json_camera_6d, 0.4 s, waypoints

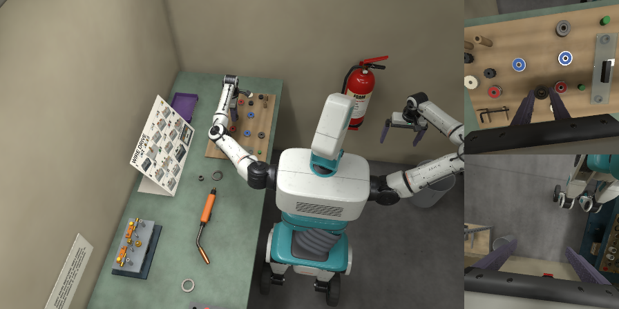R 741 -59 1668, 7 58 81, -98 -11 17, 128. L 13 -208 2028, 7 57 82, -17 81 -56, 37. Base. Camera 1600, -7 -57 -82
{"right": {"position": [0.741, -0.059, 1.668], "rotation": [-0.185, 0.810, -0.556, -0.980, -0.111, 0.165], "gripper": 0.128}, "left": {"position": [0.013, -0.208, 2.028], "rotation": [0.984, 0.095, -0.154, -0.165, 0.814, -0.556], "gripper": 0.037}, "base": [0.000, 0.000, 0.000]}

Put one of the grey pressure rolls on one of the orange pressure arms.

{"right": {"position": [0.741, -0.058, 1.667], "rotation": [-0.185, 0.812, -0.553, -0.980, -0.111, 0.165], "gripper": 0.128}, "left": {"position": [0.013, -0.208, 2.027], "rotation": [0.983, 0.095, -0.154, -0.165, 0.816, -0.554], "gripper": 0.027}, "base": [-0.092, 0.000, 0.008]}
